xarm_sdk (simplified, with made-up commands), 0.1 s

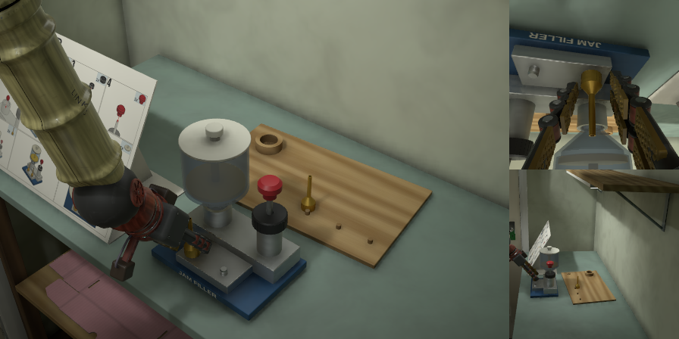R 614 8 68, 52 30 -80, -51 86 0, 41. Camera 282 -686 810, 44 66 -62, 83 -55 0
arm.set_servo_cartesian([614.2, 8.1, 68.0, -179.8, 36.6, -149.5])
arm.set_gripper_position(262)

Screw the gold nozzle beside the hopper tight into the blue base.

arm.set_servo_cartesian([615.5, 7.1, 68.1, -180.3, 36.9, -131.3])
